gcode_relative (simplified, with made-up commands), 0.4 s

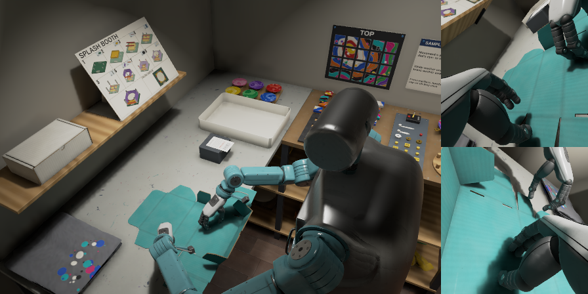R 476 -32 17, 0 0 -100, 54 84 0, 37, tips 15 21 124, 21 72 125, 4 73 125. L 572 132 51, 17 -18 -97, -65 72 -24, 40, tips 15 -20 124, 21 -74 126, 4 -74 125. Base. Camera 0 692 1129, 39 -66 -64, -88 -47 -5

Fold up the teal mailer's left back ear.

T1 G91 G1 X0.0 Y0.0 Z0.0 A0.0 B0.0 C0.0 S37.8
T2 G91 G1 X-1.0 Y32.2 Z-27.4 A0.0 B0.0 C0.0 S39.8
